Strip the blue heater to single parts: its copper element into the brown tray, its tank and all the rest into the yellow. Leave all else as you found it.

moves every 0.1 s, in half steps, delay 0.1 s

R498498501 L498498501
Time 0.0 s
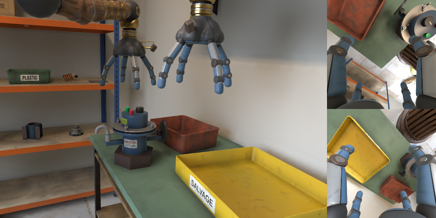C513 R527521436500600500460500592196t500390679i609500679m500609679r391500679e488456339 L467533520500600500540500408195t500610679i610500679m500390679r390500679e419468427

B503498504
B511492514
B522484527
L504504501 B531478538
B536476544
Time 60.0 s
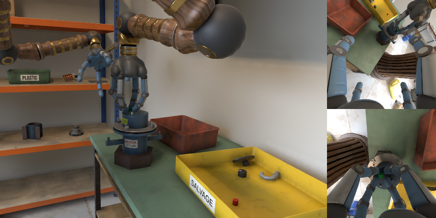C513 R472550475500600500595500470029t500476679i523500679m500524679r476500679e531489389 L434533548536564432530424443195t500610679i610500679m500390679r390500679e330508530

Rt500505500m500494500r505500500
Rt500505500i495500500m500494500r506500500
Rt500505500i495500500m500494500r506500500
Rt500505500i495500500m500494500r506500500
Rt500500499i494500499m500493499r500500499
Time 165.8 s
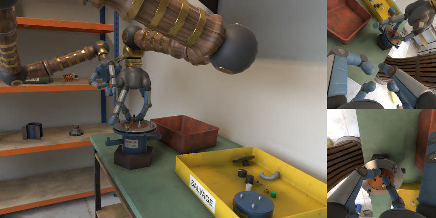C513 R476560479500600501594500465012t500485679i646500658m500515679r356500660e540497397 L448545534536565432530424443014t500500678i534500632m500466632r466500632e333532538

R499498498500470500500t500504498i499500501m500495497r498500498
R499498498500458500500t500507495i493500506m500489493r502500501e507478506
R499500498500448500500t500512493m500485489r506500505
R499498496500434500500i492500506m500486491r508500506
R499498496500424500500i492500506m500486492r506500505e508466507
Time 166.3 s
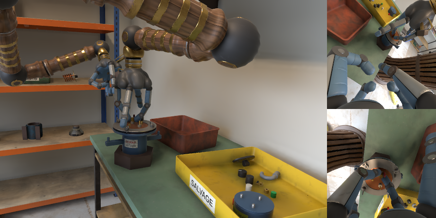C513 R476560479500600500600500502008t500486678i640500662m500513678r363500665e542492398 L448546534536565432530424443014t500500678i534500632m500466632r466500632e333532538

R499498496500420500500i492500506m501487493r505500503
R501496496500420500500t500510495i492500505r502500501e508464509
R501498496500420500500i492500505m504487492r502500501
R501498498500418500500i492500505m506486492r506500503e506468508
R501498498500418500500i492500505r507500504
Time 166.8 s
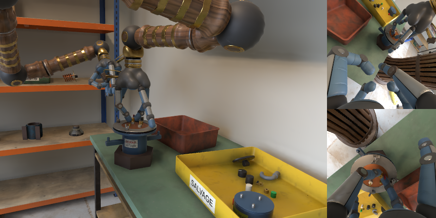C513 R476560479500600500570500571008t500486679i628500670m497513678r370500670e544483400 L448545534536565432530424443014t500500678i534500632m500466632r466500632e333531538

R501498498500420500500i491500505r507500504e507468506
R501498498500420500500m502487492r506500503
R501498498500420500500e505472506
R501498498500418500500t500511494i496500501m500487493r504500502
R499498498500418500500i497500501r504500502e502474507
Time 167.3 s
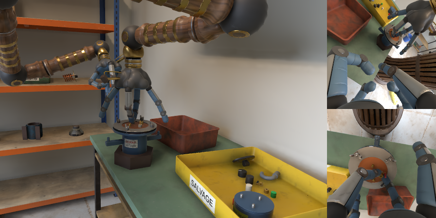C513 R476560479500600500500500600008t500486679i619500676m501513678r380500675e545475402 L448545534536565432530424443014t500500678i534500632m500466632r466500632e333532538

R499498498499420502500
R499498498499420502500e503474505
R501498498502420501500
R501498498502420501500e500474506
R499498498500420500500
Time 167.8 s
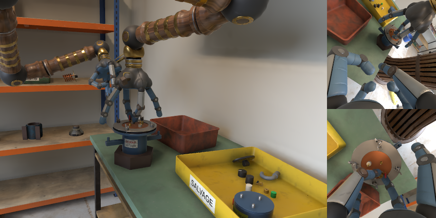C513 R476560479500600500430500572008t500486679i616500677m500513679r383500677e546467404 L448545534536565432530424443014t500500678i534500632m500466632r466500632e333532538

R498498499501418498500
R498498499500418500500e497480512
R499498498500420500500
R499500498502420501500e498480506
R499498498502418501500
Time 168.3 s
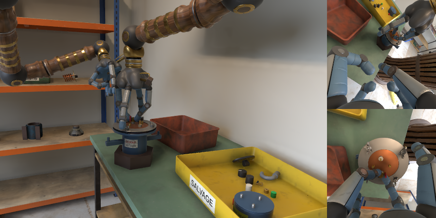C513 R476560479500600500400500502008t500486679i616500677m501513679r383500677e545462406 L448545534536565432530424443014t500500678i534500632m500466632r466500632e333531538

R501498498500418500500e498480508
R501500498500420500500
R499498498500420500500e498480508
R499498498502420501500
R499500498502420501500
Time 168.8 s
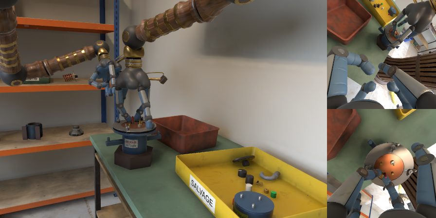C513 R476560479500600500427500431008t500486679i616500677m501513679r383500677e545456408 L448545534536565432530424443014t500500678i534500632m500466632r466500632e333531538

R499500498500420500500e498482506
R501498498500418500500i499500500m499486492r501500500
R501498498500418500500e495480509
R499500498500420500500
R499500498502420499500
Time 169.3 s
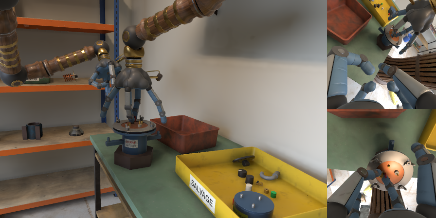C513 R476560479500600500496500400008t500486678i615500677m500513679r384500677e544451410 L448545534536565432530424443014t500500678i534500632m500466632r466500632e333531538

R499498496502420501500e497488503
R501498496500424500500
R501500496500454500500
R501500496500486500500
hold
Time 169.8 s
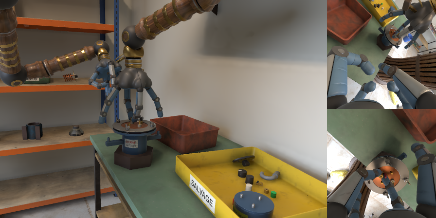C513 R476560479500600500553500415008t500486679i615500677m499513679r384500677e543449410 L448545534536565432530424443014t500500678i534500632m500466632r466500632e333532538

R499498498500500500500t500507496m502491494r501500500
Rt500506497m502492496
R499500498500502500500t500505497m501493496r499500500
R499500496500516500500t500502499m500497499r499500500
R499498496502534501500t500499500m499500500
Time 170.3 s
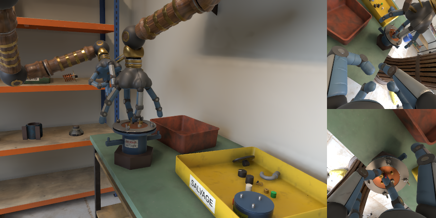C513 R476560479500600500551500414009t500486679i615500677m500514679r384500677e543449410 L448545534536565432530424443014t500500678i534500632m500466632r466500632e333532538

R501498496502558501500t500499500m499501500e501510496
R501500496500580500500t500498500m499502500
R499500498500592500500t500498499m499502499e503516497
R499500498500594500500t500497499i502500499m499503499r498500499
R499498498500592500500t500498500
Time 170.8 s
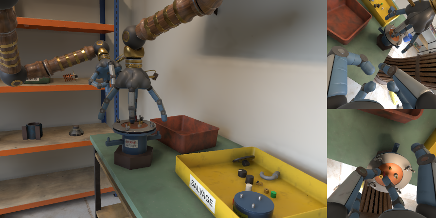C513 R476560479500600500486500401014t500483679i615500677m500516679r384500677e544453408 L448545534536565432530424443014t500500678i534500632m500466632r466500632e333531538

R499498498500592500500i504500498m500502500r497500498e501520498
R499498498500592500500i516500492r485500492
R499500498500592500500i520500489r483500490e501518498
R499500496500592500500i517500490r483500490
R499498498500592500500i514500490m501500501r484500489
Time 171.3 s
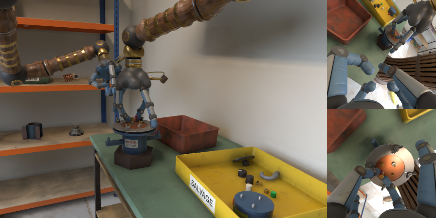C513 R476560479500600500414500448018t500481679i632500668m499518678r369500669e545458407 L448545534536565432530424443014t500500678i534500632m500466632r466500632e333532538

R501498498500594500500i510500492r488500491e502524494
R501500498500596500500i508500494r492500493
R499500496500596500500e499526496
R499500498500596500500i502500498
R499498498500598500500i501500499r496500496e499526496
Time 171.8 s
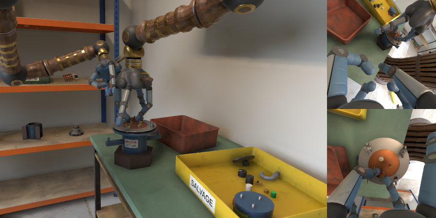C513 R476560479500600500407500536018t500481679i645500658m500519679r358500661e546465404 L448545534536565432530424443014t500500678i534500632m500466632r466500632e333531538

R499500498500598500500r495500496
R499500496500596500500e500526494
R499498496500596500500r496500496
R501498498500596500500r499500499
R499500498500598500500e498532493
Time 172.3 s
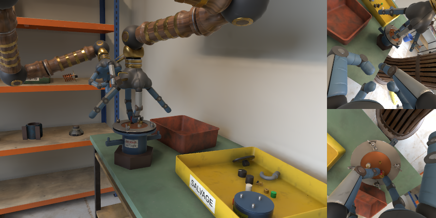C513 R476560478500600500473500596018t500481679i646500657m500518679r354500658e545473402 L448545534536565432530424443014t500500678i534500632m500466632r466500632e333531538

R499500498500598500500
R499498498500596500500
R499498498500596500500e496534493
R501500498500596500500
R501500496500596500500e495536490
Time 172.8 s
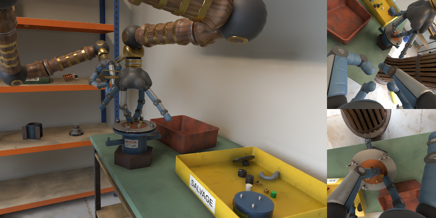C513 R476560479500600500561500579018t500481679i646500657m500518679r354500658e544483400 L448545534536565433530424443014t500500678i534500632m500466632r466500632e333531538

R499498496500598500500
R499498498501576498500e493530496
R499500498501534498500
hold
R499500498500500500500
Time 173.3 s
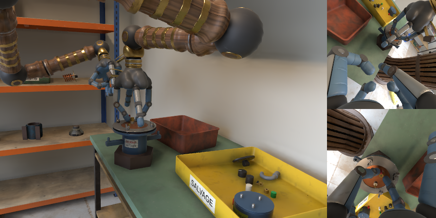C513 R476560479500600500596500528018t500481679i646500657m500518679r354500658e543489399 L448545534536565433530424443014t500500678i534500632m500466632r466500632e333531538

hold
hold
R497498495502498501500t500505500m500494500
R495498494502496501500
Rt500505500m500494499
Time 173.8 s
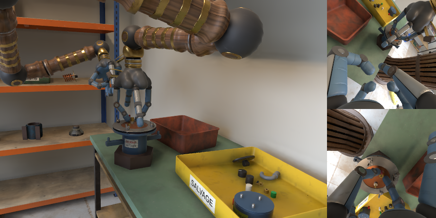C513 R476560478500600501596500529012t500484679i646500657m500516680r354500658e543489398 L448545534536565432530424443014t500500678i534500632m500466632r466500632e333531538

R499498498500494500500t500501500m500497499
R499498498500482500500t500504497i498500502m500492495r502500501
R499498498500468500500t500508495i493500506m500486492r506500505e502484507
R499498496500446500500t500510494m500483490r508500506
R499498496500430500500i492500506r508500506e507470506
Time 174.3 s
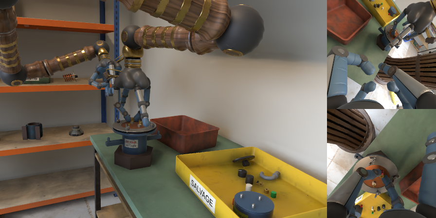C513 R476560478500600500585500553009t500486678i641500662m499514679r359500661e544486399 L448546534536565432530424443014t500500678i534500632m500466632r466500632e333531538

R499498496500422500500i492500506r508500506
R501498498500420500500i492500506m502484491r508500506e506468508
R499498498500420500500i492500505r508500505
R499498496500422500500i492500505m502485491r508500505e504470507
R499498496500422500500i492500505r508500505
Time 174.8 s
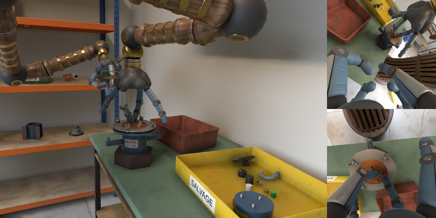C513 R475560478500600500526500597008t500486678i629500670m499514679r371500670e545477402 L448545534536565432530424443014t500500678i534500632m500466632r466500632e333532538

R501498498500420500500i492500505r508500505
R499498498500420500500i491500505r509500505e502472509
R499498496500422500500
R501498496500422500500r505500502
R501498498500420500500i497500501r504500502e503476505
